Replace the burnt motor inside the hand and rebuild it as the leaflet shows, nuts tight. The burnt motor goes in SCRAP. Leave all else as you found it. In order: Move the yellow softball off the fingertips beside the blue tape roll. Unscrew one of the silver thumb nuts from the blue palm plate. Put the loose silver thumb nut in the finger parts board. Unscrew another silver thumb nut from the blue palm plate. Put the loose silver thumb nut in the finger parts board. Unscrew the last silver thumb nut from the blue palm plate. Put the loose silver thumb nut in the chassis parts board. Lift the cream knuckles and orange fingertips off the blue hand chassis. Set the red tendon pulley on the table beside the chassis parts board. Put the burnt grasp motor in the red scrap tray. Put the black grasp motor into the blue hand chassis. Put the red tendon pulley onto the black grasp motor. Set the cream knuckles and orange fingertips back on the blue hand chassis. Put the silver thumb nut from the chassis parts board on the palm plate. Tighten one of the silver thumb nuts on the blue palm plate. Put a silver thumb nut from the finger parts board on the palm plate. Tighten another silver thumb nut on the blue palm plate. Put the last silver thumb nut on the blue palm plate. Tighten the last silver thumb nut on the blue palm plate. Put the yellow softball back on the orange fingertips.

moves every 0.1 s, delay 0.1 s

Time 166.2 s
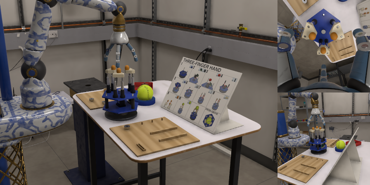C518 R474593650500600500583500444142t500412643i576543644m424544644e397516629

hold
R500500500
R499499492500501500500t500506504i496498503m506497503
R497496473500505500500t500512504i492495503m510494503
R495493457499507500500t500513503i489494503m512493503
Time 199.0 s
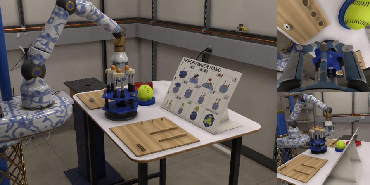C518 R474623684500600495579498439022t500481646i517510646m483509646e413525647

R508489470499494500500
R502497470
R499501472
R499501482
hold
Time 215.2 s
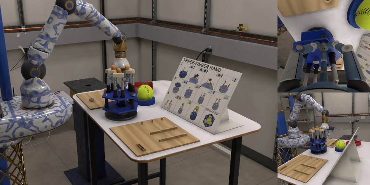C518 R475631670503599487596493471021t500481646i516509645m484510646e415525643

R500499500500519500500i486493493m514490492
R500499500500519500500t500512494
R500500500499519500500
R500500500499519499500m514489492
R500499500500519499500
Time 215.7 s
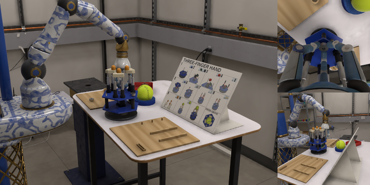C518 R475631670498599486579493439021t500481646i516509645m484510646e416526645

R500499500500519500500
R500499500500519500500
R500499500500519500500
R500499500500514500500
R500500500500507500500i485494492m513488491
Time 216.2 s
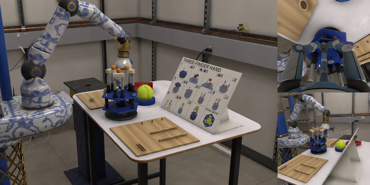C518 R475631670494599488554493416021t500481646i517508645m484511646e417527647

Rt500513494i484493492m514487491
Rt500515493i481492490m516486489
Rt500517491i479490488m519485487
Rt500509496i489495495m510492494
Rt500499500i500499500m500500501
Ri501500500m499501500
Rt500498500i501501500m499501500
Rt500498500i501501500m498500499
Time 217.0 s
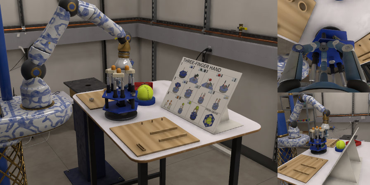C518 R475631670493599488552493415026t500479646i518510646m482512646e417527647

Rt500497500i502501500m498501500
Rt500494500i507504500m494503500
Rt500494500m494503500
Rt500495501i505504501
hold
R500499500500495500500m498500501
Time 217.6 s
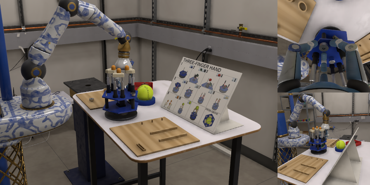C518 R475631670493599488552493415040t500472646i525514646m476515646e417527647

R500499500500487500500
R499500500500483500500
R499500500500482500500
R500499500500481500500
R500499501500480500500
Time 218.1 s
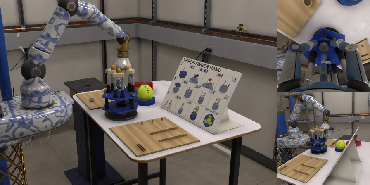C518 R475631670497599486573493432042t500471647i525515647m474515647e416526646

R499500500500481500500
R499500500500481500500
R500500500500481500500
R500500500500481501500
R500500500500481501500
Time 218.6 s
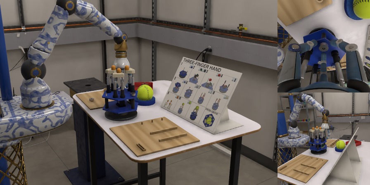C518 R475631670502599486593493464042t500471647i525515647m474515647e415525644

R499499500501481500500
R499499499501486500500
R500500500500494500500
hold
R500500500
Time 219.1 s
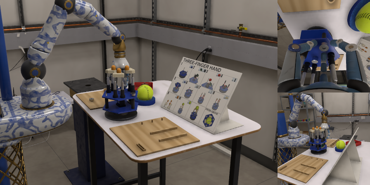C518 R475631670505599487599493488042t500471647i525515647m474515647e414525643

hold
Rt500506500i495497500m506497500
Rt500512500i490494500m510494500
Rt500512500i489494500m511494500
Rt500504498i496497498m505497498
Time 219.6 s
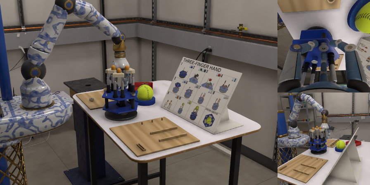C518 R475631670505599487599493487028t500479647i519511647m480511647e414524643

Rt500508496i490494495m511494494
Rt500515492i482490489m519489488
Rt500518491i479488487m522487486
hold
R500499500500502500500t500518491i478488487m522486486
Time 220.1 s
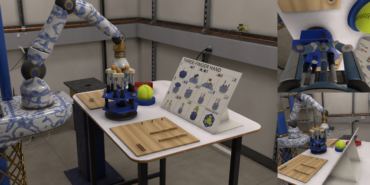C518 R475631670505599487599493487021t500482646i516509645m483510646e414525643

R500499500500506500500t500518490i478488486m523486485
R501499501500509500500
R501499501500510500500i477488486m522485485
R501499501500512499500
R501499501500516499500
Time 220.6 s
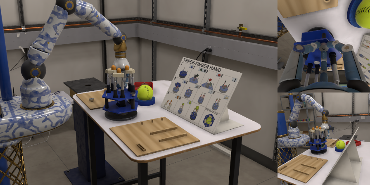C518 R475631670503599487595493471021t500481646i516508645m483510646e415525644

R501499501500519500500
R501499501499520500500
R501499501499520500500
R501499501500519500500
R501499500500519499500i477491487m521482485
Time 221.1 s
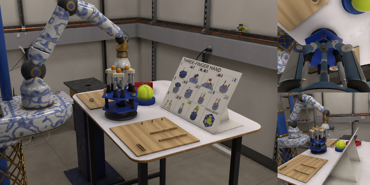C518 R475631670498599486579493439021t500482645i516506645m484512646e416527646

R500499500500520499500t500516492i480495490m518482487
R500499500500520500500t500517491i478495488m519480485
R500499500500519500500t500518491i475496487m520478484e503502499
R500499500500515500500i475497487
hold
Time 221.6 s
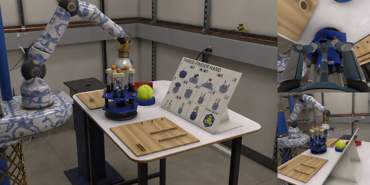C518 R475631670493599488554493416021t500482645i517505645m484511646e417528647

hold
Ri474497487m520478484
hold
Rt500509496i487497494m512490493
Rt500501500i500499500m501501500
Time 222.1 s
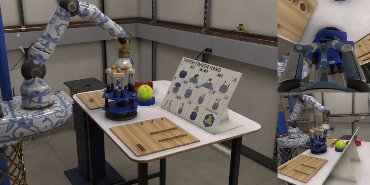C518 R476631670493599488553493416021t500482645i516508645m483510646e417528647

R500499500t500499500i502498500m500502500
Rt500499500i502499500m499501500
Rt500498499i501500499m499501499
Rt500498499i502501499m498501499
Rt500492500i506505500m494503500
Rt500493501i505506501m494502500
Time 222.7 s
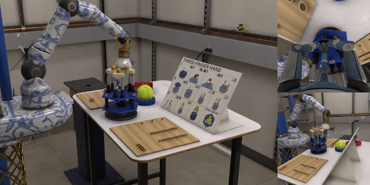C518 R476631670493599488553493415030t500477645i521508645m480514646e417528647

hold
Rt500498501i502503501m498500500
Ri501502501
Rt500499500
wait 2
R502487505t500499500i501501500m498500500
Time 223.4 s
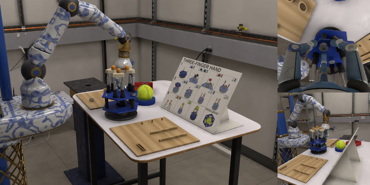C518 R476631670493599488553493415041t500471646i525514647m476515646e417528647

R506476512
R509479524
R510488534500499500500
R503496532501492500500
R493502522502485501500
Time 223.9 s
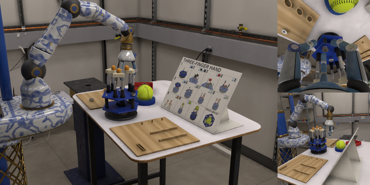C518 R479623684494599488557494418043t500470646i526515647m474515646e419530651

R485506517502482501500
R481509516502482500500
R480510516502482500500
R479509515502482501500
R479509515502482501500
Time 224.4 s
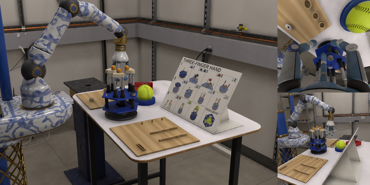C518 R469627693497599490582497443043t500470646i526515647m474515646e415529653

R479509513502482501500
R478509512502482501500
R478509510502482500500
R478509508502482500500
R477509507502482501500
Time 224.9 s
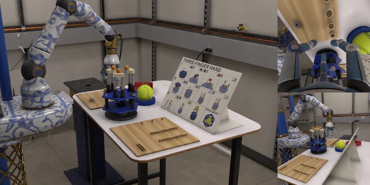C518 R457633699500600492597498474043t500470646i526515647m474515646e412527653

R476509505502482501500
R475509503501482500500
R475509502501482500500
R475509501501482500500
R475509499501482500500
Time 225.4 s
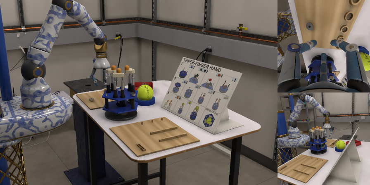C518 R443638701502600495600498510043t500470646i526515647m474515646e407524652

R474510500501482500500
R475510500501482500500
R477510500501483500500
R482516499500488500500
R488520500500493500500
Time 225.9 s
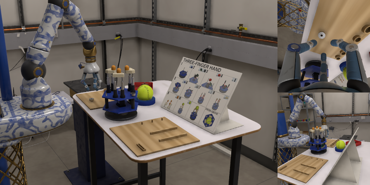C518 R430645701504600497592497540043t500470646i526515647m474515646e404523653

R494514500500496500500
hold
hold
hold
R501510500
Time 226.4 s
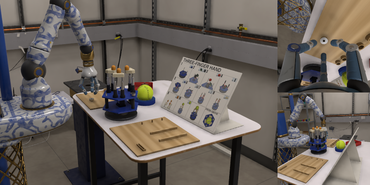C518 R429649701504600497590497543043t500470646i526515647m474515646e405524655

R501520500
R500518500
R499512500
R500510499
R501509500
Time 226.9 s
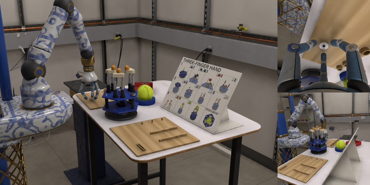C518 R429657701504600497590498543043t500470646i526515647m474515646e409528660

hold
hold
hold
R500500500t500505500i495497500m504498500
Rt500511500i490494500m509495500
